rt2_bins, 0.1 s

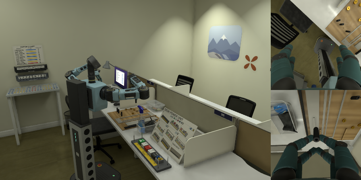R 445 -181 1023, 25 -8 -96, 37 93 2, 9, tips 18 -11 131, 19 14 131, -19 6 128, -19 -5 128. L 309 323 1126, 0 0 -100, 34 -94 0, 112, tips 19 66 131, 19 -66 131, -19 -66 131, -19 66 131. Base. Camera -924 -1514 1672, 68 68 -28, 70 -71 -2

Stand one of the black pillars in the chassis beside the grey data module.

0 126 107 136 127 127 119 255 128 128 128 128 128 128 128 128 128 128 128 128 128 128 128 128 128 128 0 128 128 128 128 128 128 128 128 128 128 128 128 128 128 128
